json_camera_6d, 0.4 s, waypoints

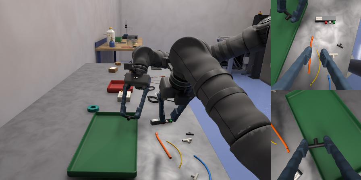R -20 90 784, -20 93 -30, -94 -10 33, 41. L 107 85 668, -9 66 74, 99 -4 15, 22. Camera 405, 0 -95 -32
{"right": {"position": [-0.020, 0.090, 0.784], "rotation": [-0.274, -0.345, -0.898, -0.940, -0.103, 0.326], "gripper": 0.041}, "left": {"position": [0.107, 0.085, 0.668], "rotation": [-0.129, -0.748, 0.651, 0.988, -0.039, 0.151], "gripper": 0.022}}

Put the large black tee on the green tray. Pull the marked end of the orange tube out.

{"right": {"position": [-0.069, 0.123, 0.792], "rotation": [-0.393, -0.363, -0.845, -0.866, -0.163, 0.473], "gripper": 0.001}, "left": {"position": [0.112, 0.075, 0.657], "rotation": [-0.129, -0.747, 0.652, 0.988, -0.044, 0.146], "gripper": 0.022}}
